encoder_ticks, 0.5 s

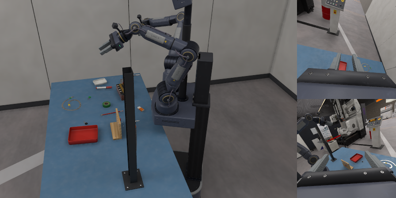R joints 110 21 85 96 45 90 88, 372 -303 508, 29 95 -7, 93 -30 -23, 110. L joints 18 -23 26 92 -32 55 36, 412 311 645, 81 26 -52, 40 -89 19, 34. Torso joints 575. Base. Camera -99 1732 1301, 15 -82 -55, -98 -17 0
3301,2289,3020,3142,2564,3076,3054,110,2247,1789,2342,3098,1686,2675,2463,34,575,0,0,2048

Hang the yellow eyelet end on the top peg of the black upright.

3305,2288,3022,3143,2565,3077,3053,110,2247,1787,2341,3098,1687,2676,2461,34,575,95,-60,2048
